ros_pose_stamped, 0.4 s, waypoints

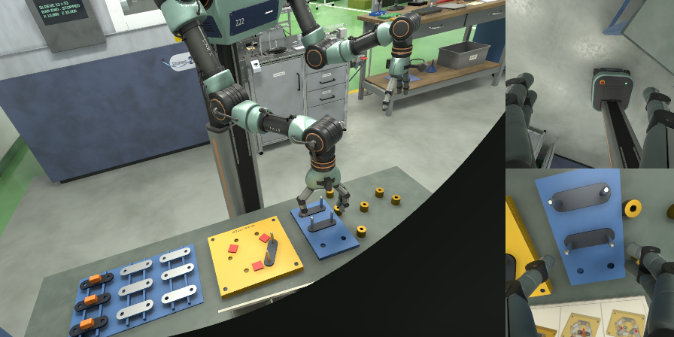R 519 -237 86, 0 0 -100, 62 78 0, 86, tips 0 -52 146, 12 51 147, -12 51 147. L 497 261 210, 0 0 -100, 0 -100 0, 126, tips 0 75 145, 12 -74 147, -12 -74 147. Base. Camera 843 -761 680, -61 54 -58, 73 67 -14
right_pose: {position: {x: 0.5189, y: -0.2374, z: 0.0864}, orientation: {x: 0.329, y: 0.944, z: 0.001, w: 0.000}}
right_gripper: {position: 0.0861}
right_thumb: {thumb_x: 0.0000, thumb_y: -0.0523, thumb_z: 0.1457}
right_index: {index_x: 0.0115, index_y: 0.0510, index_z: 0.1471}
right_middle: {middle_x: -0.0115, middle_y: 0.0508, middle_z: 0.1466}
left_pose: {position: {x: 0.4970, y: 0.2609, z: 0.2099}, orientation: {x: 1.000, y: 0.000, z: -0.001, w: 0.000}}
left_gripper: {position: 0.1261}
left_thumb: {thumb_x: 0.0000, thumb_y: 0.0751, thumb_z: 0.1454}
left_index: {index_x: 0.0115, index_y: -0.0741, index_z: 0.1465}
left_middle: {middle_x: -0.0115, middle_y: -0.0741, middle_z: 0.1465}
base: {forward: 0.0000, left: 0.0000, turn_left: 0.000}

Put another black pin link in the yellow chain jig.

right_pose: {position: {x: 0.5187, y: -0.2384, z: 0.0517}, orientation: {x: 0.328, y: 0.945, z: 0.001, w: 0.000}}
right_gripper: {position: 0.0864}
right_thumb: {thumb_x: 0.0000, thumb_y: -0.0526, thumb_z: 0.1457}
right_index: {index_x: 0.0115, index_y: 0.0516, index_z: 0.1470}
right_middle: {middle_x: -0.0115, middle_y: 0.0514, middle_z: 0.1467}
left_pose: {position: {x: 0.4974, y: 0.2613, z: 0.2097}, orientation: {x: 1.000, y: 0.000, z: -0.001, w: 0.000}}
base: {forward: 0.0000, left: 0.0001, turn_left: 0.000}
